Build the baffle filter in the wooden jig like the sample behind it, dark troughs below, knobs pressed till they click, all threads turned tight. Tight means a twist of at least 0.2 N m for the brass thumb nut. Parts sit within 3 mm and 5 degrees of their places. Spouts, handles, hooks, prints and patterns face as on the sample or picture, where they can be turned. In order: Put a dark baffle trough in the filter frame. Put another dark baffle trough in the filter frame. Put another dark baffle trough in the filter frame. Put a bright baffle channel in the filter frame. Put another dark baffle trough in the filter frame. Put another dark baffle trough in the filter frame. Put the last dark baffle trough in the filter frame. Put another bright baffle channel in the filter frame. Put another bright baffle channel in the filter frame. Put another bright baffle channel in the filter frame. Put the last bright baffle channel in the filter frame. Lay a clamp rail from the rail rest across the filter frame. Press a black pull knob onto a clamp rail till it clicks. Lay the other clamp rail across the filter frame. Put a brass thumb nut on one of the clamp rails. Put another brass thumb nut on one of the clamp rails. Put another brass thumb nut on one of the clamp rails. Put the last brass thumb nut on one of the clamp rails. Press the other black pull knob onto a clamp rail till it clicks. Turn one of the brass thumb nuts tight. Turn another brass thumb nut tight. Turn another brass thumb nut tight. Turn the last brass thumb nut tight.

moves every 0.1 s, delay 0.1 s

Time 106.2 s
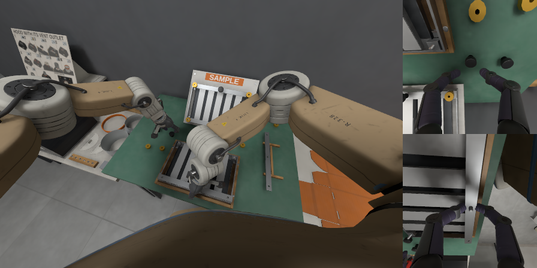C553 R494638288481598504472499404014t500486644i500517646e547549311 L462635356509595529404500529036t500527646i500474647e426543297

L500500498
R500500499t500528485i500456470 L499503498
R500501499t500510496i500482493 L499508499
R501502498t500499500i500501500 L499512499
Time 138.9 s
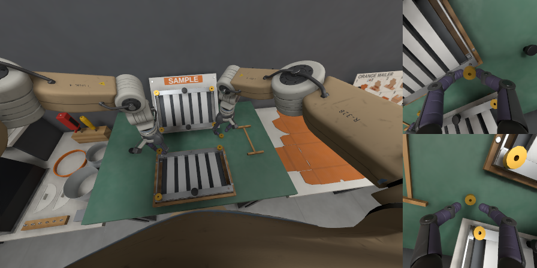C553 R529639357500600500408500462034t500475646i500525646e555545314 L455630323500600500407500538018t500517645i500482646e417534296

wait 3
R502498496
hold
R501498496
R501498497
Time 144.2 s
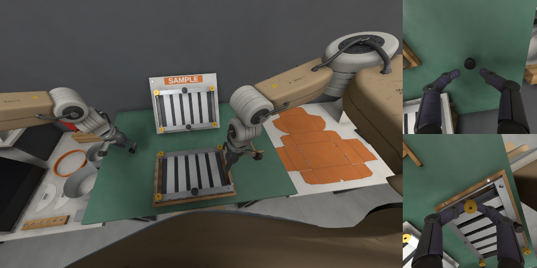C553 R529628304500600501462501408018t500483645i500518646e574533316 L415636332502598517401500514037t500527646i500473647e387537283

R501503460499484499500 L501498499
R501504470499488499500e482504500
R501503484499494500500
R501500493
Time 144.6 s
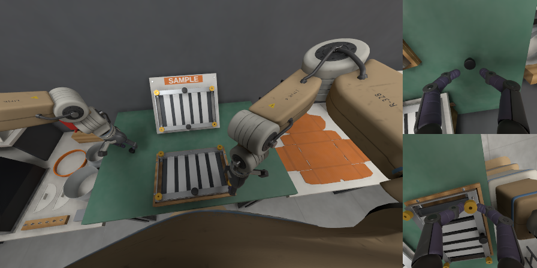C553 R529629288500600501485501401018t500483645i500518646e566536316 L415636332502598517401500514037t500527646i500473647e387537283

hold
R501499499
hold
hold
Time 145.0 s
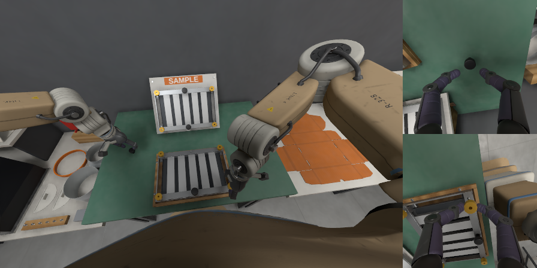C553 R529630286500600500487500401018t500483645i500518646e565536316 L415636332502598517401500514037t500527646i500473647e387537283

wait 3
R501499500 L502498499
hold
R501499500
hold
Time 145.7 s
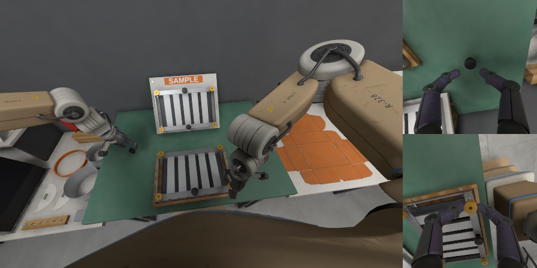C553 R529630286500600500487500401018t500483645i500518646e565536316 L416636332502598517401500514037t500527646i500473647e388537283

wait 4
R501500499
R501502499
R501506499
R501509500500500499500
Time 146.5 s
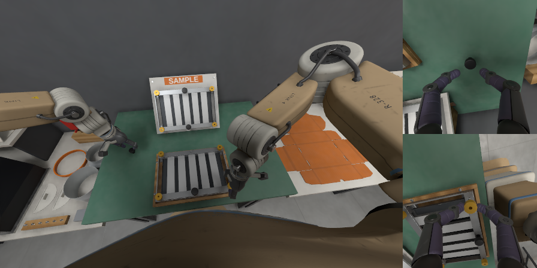C553 R529631287500600500487500401018t500483645i500518646e565537316 L416636332502598517401500514037t500527646i500473647e388537283

R501510500
R501509500
R501507499
R501505499
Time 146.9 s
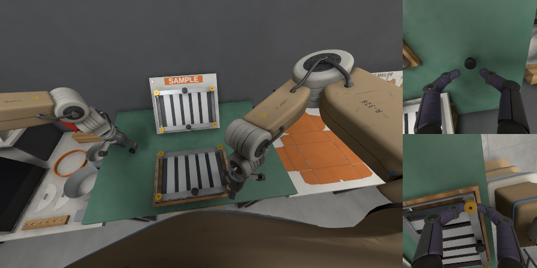C553 R529635287501600500487500401018t500483645i500518646e565541316 L416636332502598517401500514037t500527646i500473647e388537283

R501504499
R501503499
hold
hold
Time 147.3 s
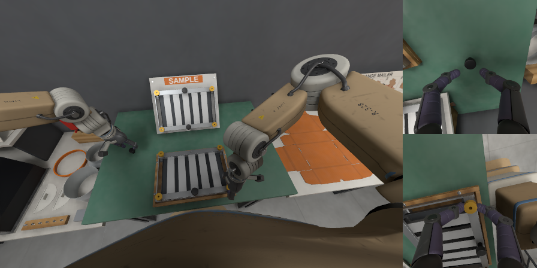C553 R529637287501600500487500401018t500483645i500518646e565543316 L416636332502598517401500514037t500527646i500473647e388537283

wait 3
Rt500512495i500480492 L501500499
Rt500499500i500499500 L501502499
Rt500498500i500502500 L501507499
R501497499t500496500i500504500 L500511499
R501494499 L500514499
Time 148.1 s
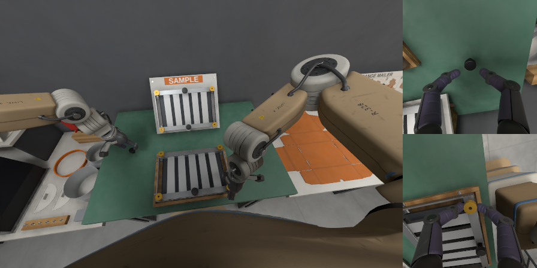C553 R529637287501600500487500401022t500481645i500520646e565543316 L416638332502598517401500514037t500527646i500473647e388538283

R501490499500499500500i500502500 L500513499t500495500i500505500
R501486498500496500500t500498500 L501508499
R500485498500490500500t500497501i500502501 L501504498t500495500i500505500
R501487498500477500500 Lt500495500i500505500
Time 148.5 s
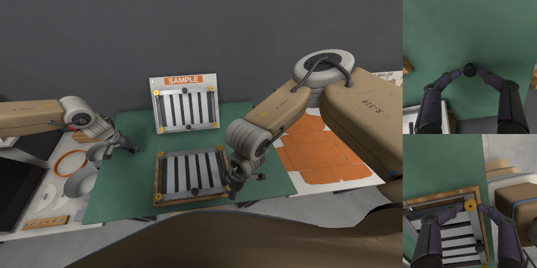C553 R529634287501600500489500401028t500478645i500523646e565540316 L415644332502598517401500514030t500523646i500476647e389542283

R501491497500464501500t500498501 L501499499t500495500i500505500
R501494498500455501500i500501500 L501497499t500495500i500505500
R501497498500450500500t500499500e499494500 L502496499t500485494i500522491e501501501
R501499499500449500500 L504491499500501500500t500471484i500542474e502496502
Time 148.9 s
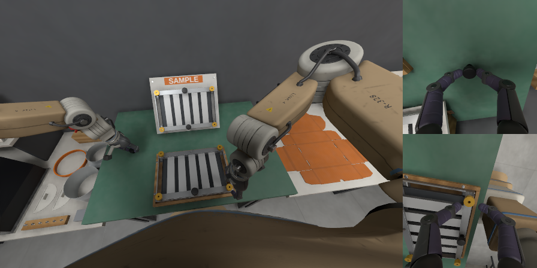C553 R529630286500600500534500406032t500475646i500524647e565536316 L415644332502598517401500514023t500520647i500479647e389542284

R501499499500448500500 L508486499500502500500t500461474i500553457
R501498499500449501500 L523480499500505500500
R501499499500449500500 L540479499500508500500t500462475i500553458
R501498499500449500500 L554478500500510500500
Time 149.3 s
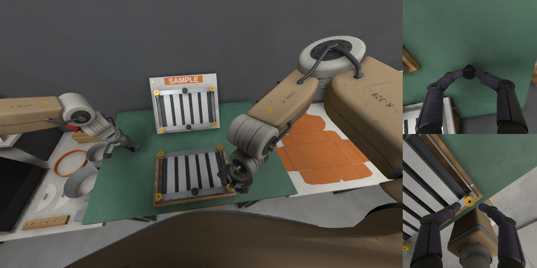C553 R529630286500600500588500452033t500475646i500525647e564535316 L420640332503598517401500517019t500516645i500481646e390540284

R501498500500448500500 L561480500500512500500t500463476
R501498499500448501500e502495500 L565481499500513500500e541489521
R501499499500449501500 L564484498499513500500
R501498499500449500500 L564487495499513500500
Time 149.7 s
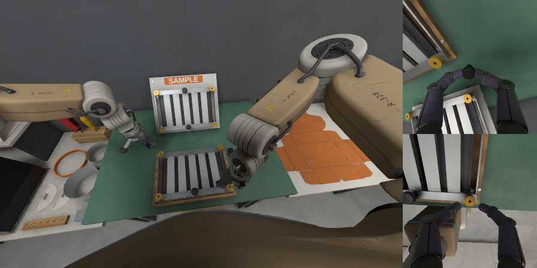C553 R529630287500600500597500524034t500475646i500525647e564534316 L443632333506598517406500533019t500516645i500481646e402535291

R500497499500448500500 L565489494500513500500
R500497499500450500500 L563491492500512500500
R500498499500451500500 L560494491500512499500
R500499499500455500500 L553498491500511499500
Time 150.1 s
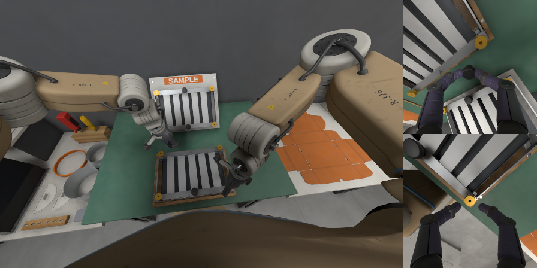C553 R529629287500600500565500576034t500475646i500525647e563532316 L466628331508599515412500548019t500516645i500481646e421534297

R500500499500460500500e501498500 L544500493501509500500
R500500499500470500500 L530501495501506500500e528502499
R499500498500480500500 L517501497e517501499
R499499498500490500500 L506500498500501499500e506500500
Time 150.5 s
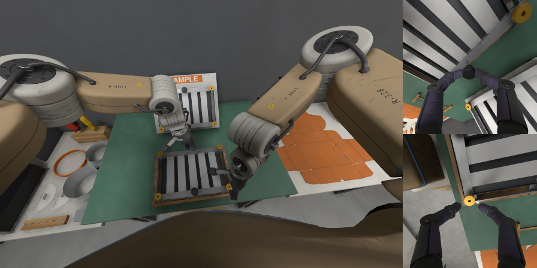C553 R529629287500600500510500599034t500475646i500525647e562531316 L486627328510599514420500559019t500516645i500481646e436535298

hold
hold
hold
hold
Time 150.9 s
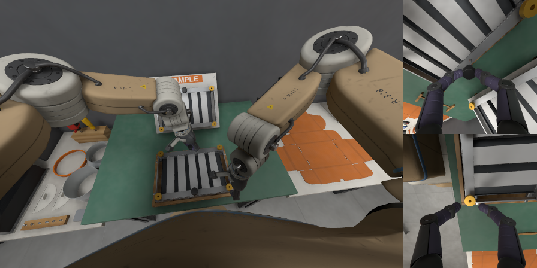C553 R529629287500600500497500600034t500475646i500525647e562531316 L489627328511598514421500561019t500516645i500481646e438534297

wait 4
R498498499 L498499499
hold
hold
hold
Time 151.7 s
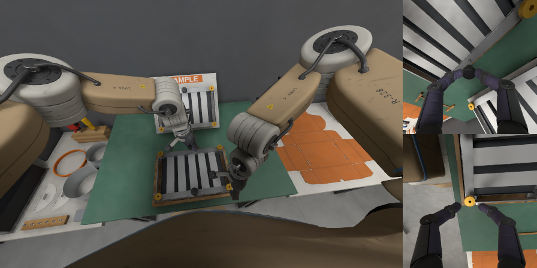C553 R529629287500600500497500600034t500475646i500525647e562531316 L489628328511598514421500561019t500516645i500481646e437534297

hold
Li500554457
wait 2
L499500498
L499501498
L499504498
L498507498
L498509498
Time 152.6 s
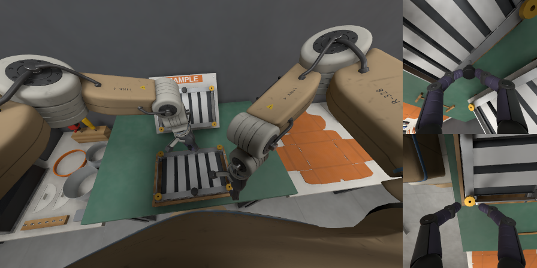C553 R529629287500600500497500600034t500475646i500525647e562531316 L488629328511598514421500561019t500516645i500481646e437535297

L499509498
L500508498
L499507499
L499506499
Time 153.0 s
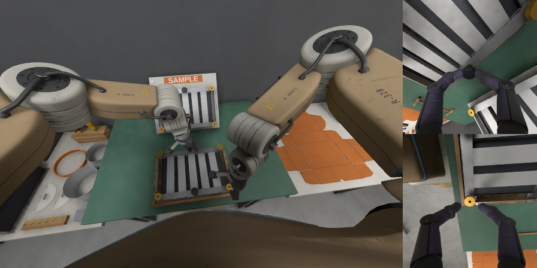C553 R529629287500600500497500600034t500475646i500525647e562531316 L488633327511598513421501561019t500516645i500481646e437538297

L500507499
L500507499
L500508498
L500511499
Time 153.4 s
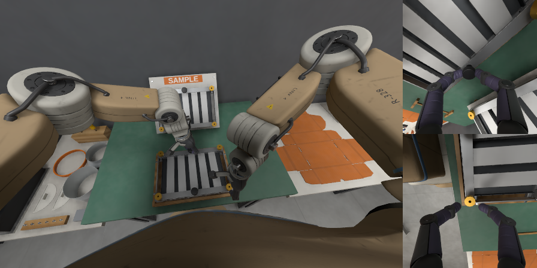C553 R529629287500600500497500600034t500475646i500525647e562531316 L488635328511598514421500561019t500516645i500481646e438540298

L500512499t500463475i500553459
L500512498
hold
hold
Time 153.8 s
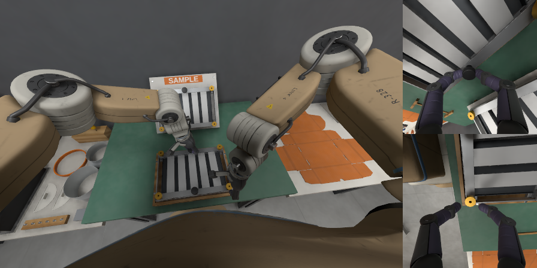C553 R529629287500600500497500600034t500475646i500525647e563532317 L488636329511598514421500561019t500516644i500481645e438541298

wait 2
L500510498500500501500
L500508498
L500504498
L500501498t500470484i500544474
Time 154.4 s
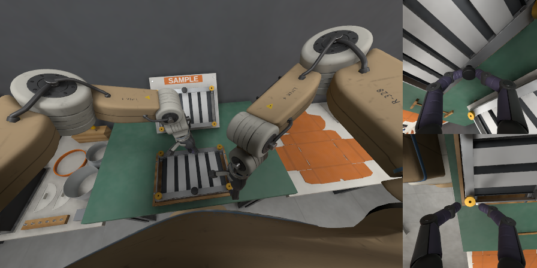C553 R529629287500600500497500600034t500475646i500525647e563531317 L488636329511598515421500561019t500516644i500481645e438541298

L500499498t500489496i500517494
R500499498 L500497498t500501500i500500501
L499497498t500503500i500498500
L499496498t500503500i500496500
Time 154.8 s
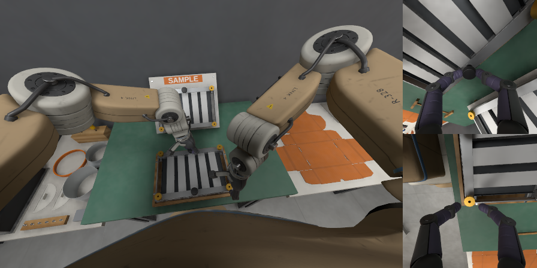C553 R529629287500600500497500600034t500475646i500525647e562531316 L488635328511598514421500561023t500519645i500480646e438540297

L499493498t500502499
L499490497
L497486494500496500500t500503500i500498500
L494485487499491501500t500503502i500499501
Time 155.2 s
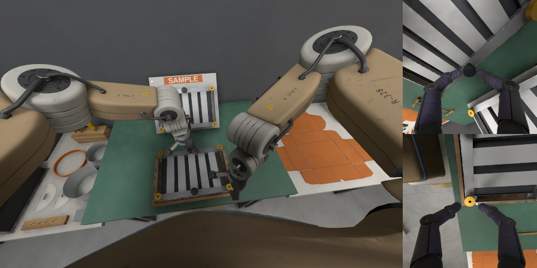C553 R529629287500600500497500600034t500475646i500525647e562531316 L488632327511598514420500560028t500522644i500476646e437538297

L487487474497480501500
L480490463496471502500t500502501e484498500
L475494456496465502500e484499500
Re502500500 L474496454495462501500t500501500e487493500
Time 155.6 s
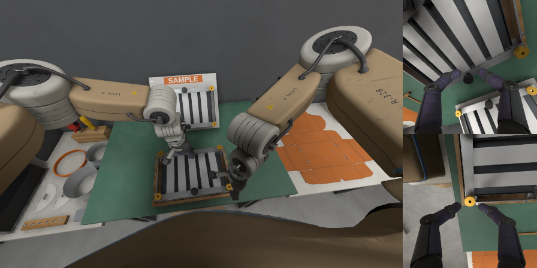C553 R529629287500600500497500600034t500475646i500525647e562532316 L482628316505599513406500533033t500525646i500475647e432536298

L473498452495461500500
L474499452495462500500
L474500452494462500500
L475499454494463499500
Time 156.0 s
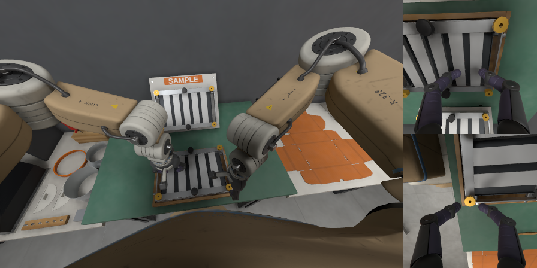C553 R529629287500600500497500600034t500475646i500525647e562532316 L471628297499600508402501479033t500525646i500475647e425536298

L476501458495466499500
L479502462496470499500
L485503472497478499500e496481500
L491503481497485499500e499478501
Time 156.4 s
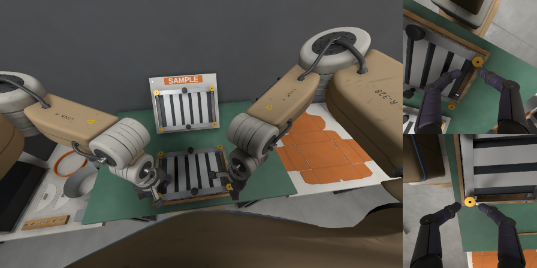C553 R529629287500600500497500600034t500475646i500525647e562532316 L462628281499600502421500438033t500525646i500475647e418540297

L496502492
L499501496
L500499499500500500500
hold
hold
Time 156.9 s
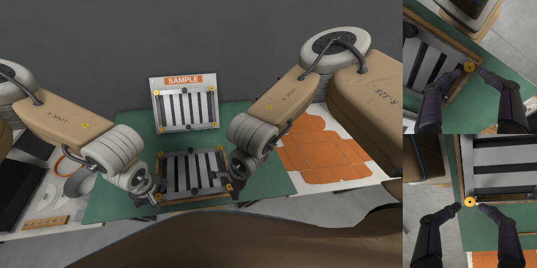C553 R529629287500600500497500600034t500475646i500525647e562532316 L460629278500600500427500431033t500525646i500475647e418535297

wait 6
R500500499 L501500499
R500501499 L501501499
R501505499 L501505499
R501508499 L500509498
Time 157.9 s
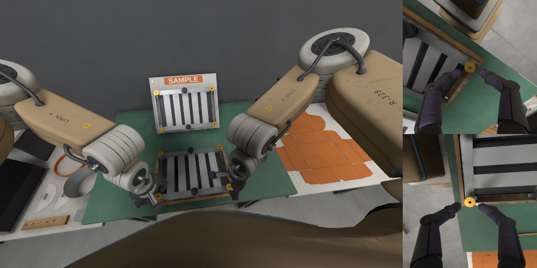C553 R529630287500600500497500600034t500475646i500525647e562532316 L460630278500600500427500432033t500525646i500475647e419535297

R501511499 L500512498
R501512499t500505500i500495500 L500512499t500496500i500505500
R501511499 L500510499
R500507499t500505500i500495500 L501507499t500496500i500505500
